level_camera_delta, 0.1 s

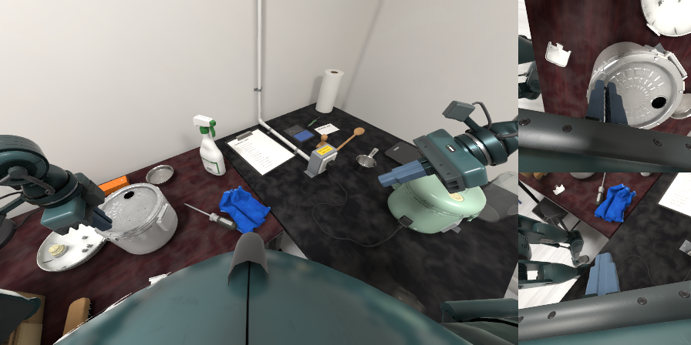R 274 284 239, -70 71 8, 12 1 99, 0. L -368 385 189, -1 100 1, -48 -1 88, 4. Base. Head -2 47. Camera 579, 0 74 68, 100 0 0

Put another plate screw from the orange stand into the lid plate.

R500500500500500500503 L498503498500500500501
